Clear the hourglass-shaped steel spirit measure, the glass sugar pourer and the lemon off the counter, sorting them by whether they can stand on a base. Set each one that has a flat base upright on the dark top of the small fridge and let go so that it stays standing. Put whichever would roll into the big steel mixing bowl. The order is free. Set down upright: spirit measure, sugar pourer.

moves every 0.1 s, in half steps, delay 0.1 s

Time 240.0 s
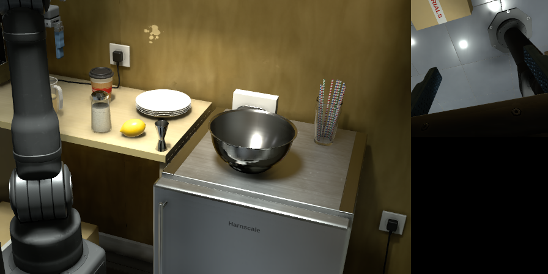C527 R396621597500600500595500468110

hold
R504506511502502498500
R511516527502506498500
R519530547505512495500
R525542567509518494500
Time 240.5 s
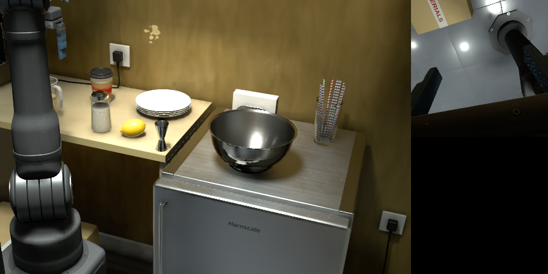C527 R398623601501600501594499465110

R529550582514522493500
R534554589514524491500
R536558590514524491500
R536560588514522491500
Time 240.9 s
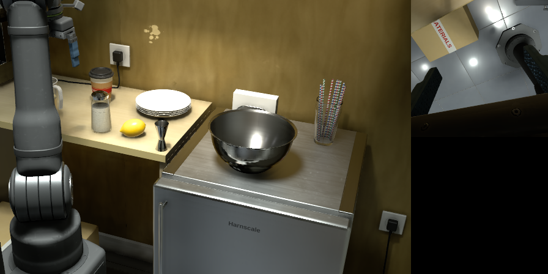C527 R404634619508599510587498450110

R537560586514524491500
R535564583514524491500
R535566577514522491500
R534570571514522491500
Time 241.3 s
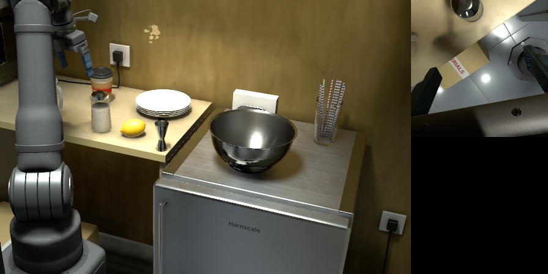C527 R412647636517597517577498436110

R530568560514520491500
R525560546512518492500
R518548528507512495500
R513534517
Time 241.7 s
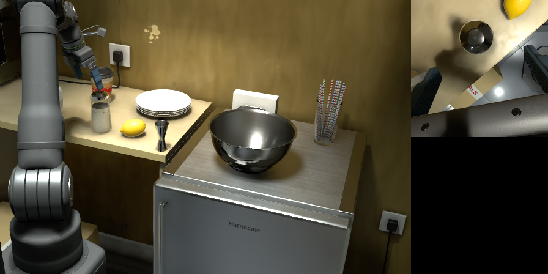C527 R418661648525594522567499426110

R507520508502502498500
hold
hold
R502502500
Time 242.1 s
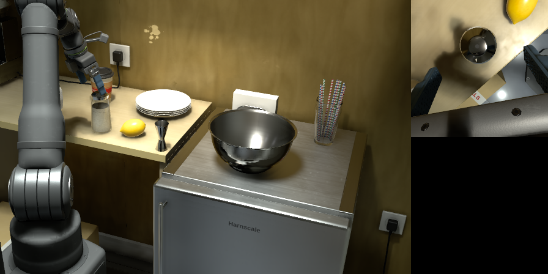C527 R419665650526594523566500425110

R505516503
R509530506
R510542510
R512544511
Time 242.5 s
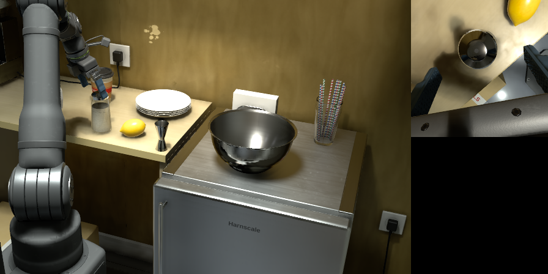C527 R420669650526594523566500425110

R512546511
R512548509
R512546511
R512544511
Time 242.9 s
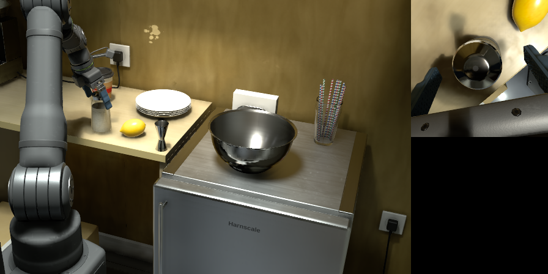C527 R423679653526594522566500425110

R510534508
R507524506
R503512503
hold
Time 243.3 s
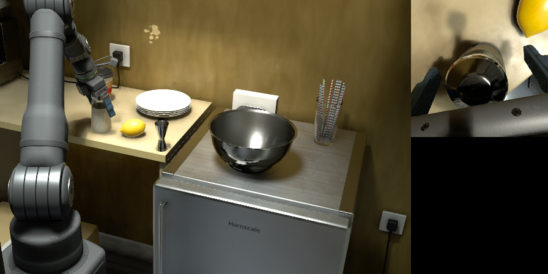C527 R425685654526594523566500425110

hold
hold
R500500500500500502460
R500500500500500502460
R500500500500500500460
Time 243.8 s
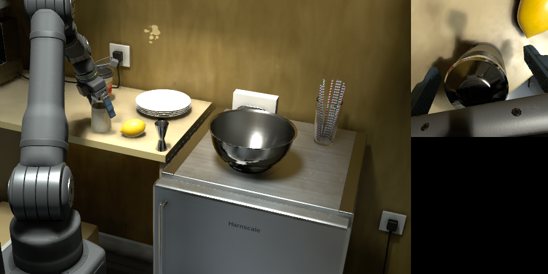C527 R425686654525594522566500425110

R498500500500500500460
R500500500500500500462
hold
hold
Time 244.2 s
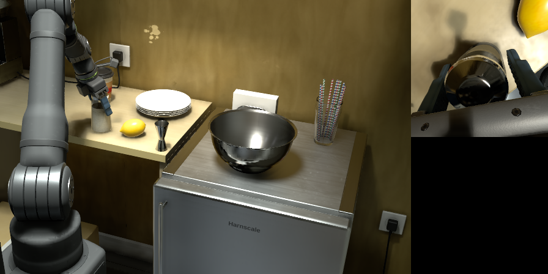C527 R425686654525594523566500425070

hold
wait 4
R500478498
R505454497
R515422495
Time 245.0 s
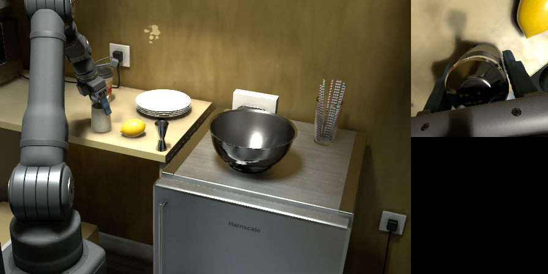C527 R425685654526594522566500425060

R526406491
R546402485500504500500
R566410479500506500500
R581426474500508500500
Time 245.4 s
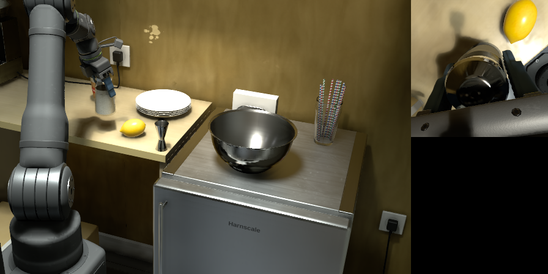C527 R431667652526594522565500424060

R590440470500508498500
R599456468500508498500
R601466466500508500500
R606476463500508500500
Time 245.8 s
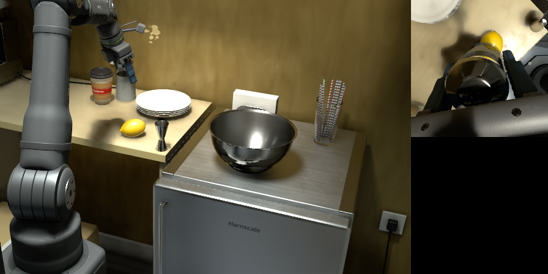C527 R450654646527594521561500420060

R604480463500508500500
R606484463500508500500
R610484464500508500500
R606484465500508498500
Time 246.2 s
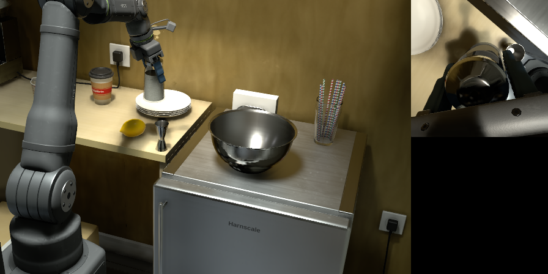C527 R473650638528594519556501417060

R606484465500508498500
R606484465500508500500
R606484465500508500500
R606484463500508500500
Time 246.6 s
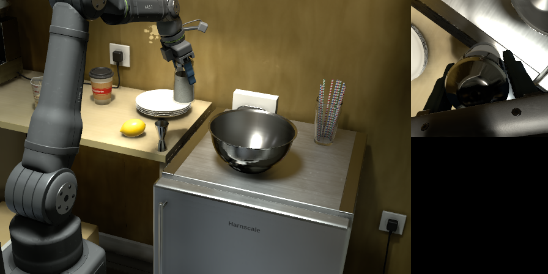C527 R496647630529594518551501414060

R606484463498508498500
R606484465500508498500
R606484465500508500500
R608484464500508500500
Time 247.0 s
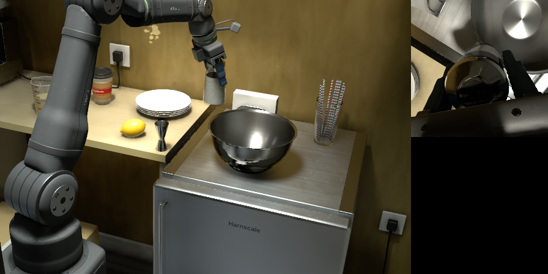C527 R519644623530594516546500411060

R608484466500508500500
R606482465500508498500
R608484466500508498500
R606484463500508500500
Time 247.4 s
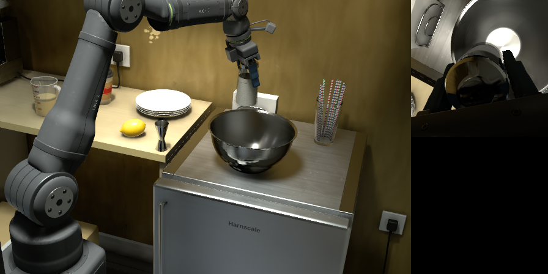C527 R543641615531594514540500409060

R608486464500508500500
R606490465500508498500
R606498465500508498500
R604510465500508500500
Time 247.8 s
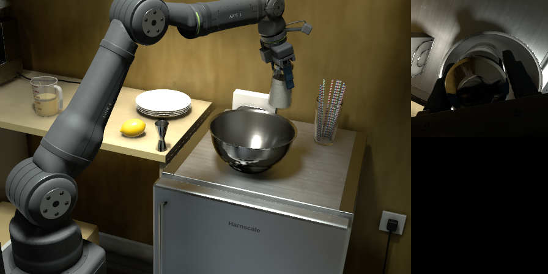C527 R566638607531594512535501406060

R604526465500508500500
R593548469500508500500
R579566474500508498500
R563588481500508498500
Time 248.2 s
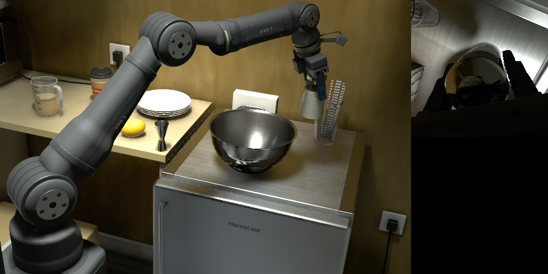C527 R587644600532594510529501404060

R546598485500508500500
R524602491500508500500
R511602494500508500500
R502590498500506500500
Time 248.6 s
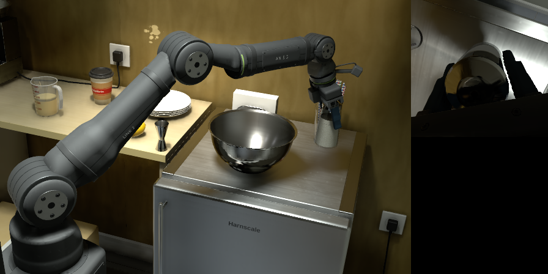C527 R598665596533594508523501403060

R500574500500504500500
R498550500
R498532500500502500500
R498514500
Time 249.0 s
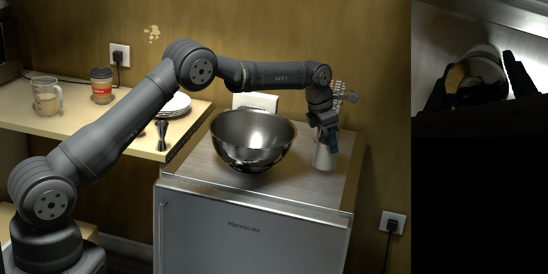C527 R599682596533594507520501402060

hold
hold
hold
R500498500
R500502500
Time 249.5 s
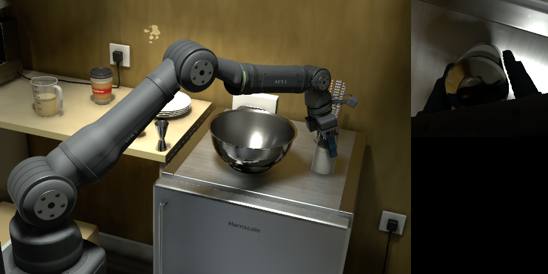C527 R599684596533594507520501402060

R500504500
R500506500
R500508500
R498508500
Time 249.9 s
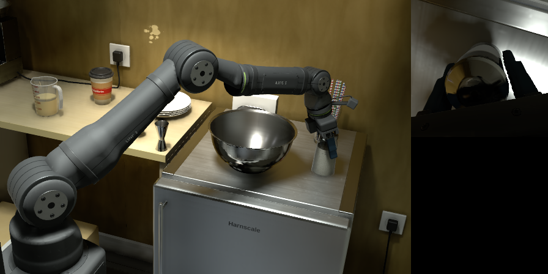C527 R599685596533594507520501402060

R498506500
R500498500
hold
hold
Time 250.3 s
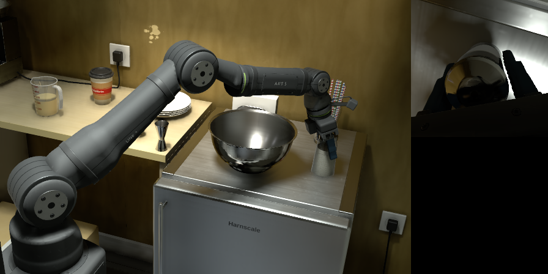C527 R599686596533594507520500402060

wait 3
R500500500500500500540
R500500500500500500540
R498500500500500500540
R498500500500500500535
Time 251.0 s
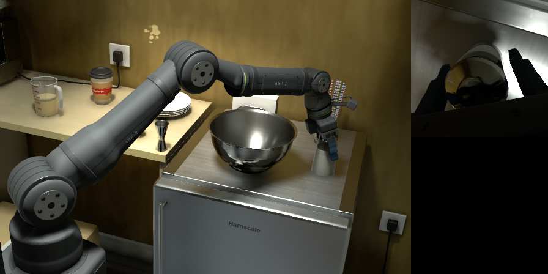C527 R599686596533594507520501402086

hold
hold
hold
hold
